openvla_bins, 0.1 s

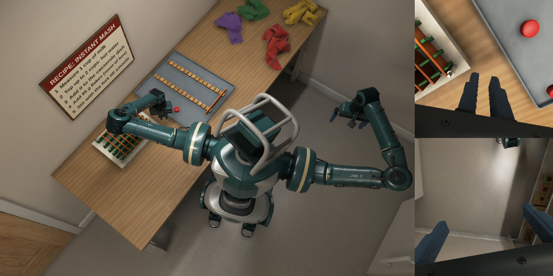R 585 -65 1341, 3 40 91, -96 -24 14, 110. L -230 -110 1679, 3 41 91, 99 -12 2, 17. Base. Camera 2379, -3 -40 -91

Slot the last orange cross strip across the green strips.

128 128 128 128 128 128 255 146 120 131 129 133 139 39 128 128 128
